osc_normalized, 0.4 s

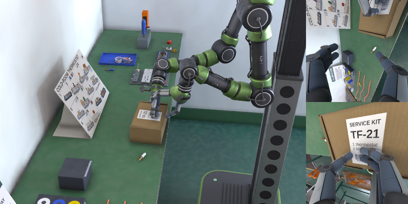R 487 161 906, 6 34 -94, 5 -94 -34, 15, tips 0 -19 145, 12 15 145, -12 14 145. L 434 282 1031, 73 4 -68, -68 -2 -73, 89, tips 0 54 146, 12 -53 147, -12 -53 146. Base. Camera 170 1815 2068, 16 -82 -54, -98 -19 0

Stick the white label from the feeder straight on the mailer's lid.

[0.113, 0.001, 0.000, 0.000, 0.000, 0.000, 0.62, 0.000, 0.000, 0.000, 0.000, 0.017, 0.009, 0.000, 0.032, 0.008, 0.002, 0.000, -0.001, 0.000, 0.000, 0.000, -0.42, 0.000, 0.000, 0.000, 0.000, 0.000, 0.000, 0.000, 0.000, 0.000, 0.000, 0.000, 0.000]
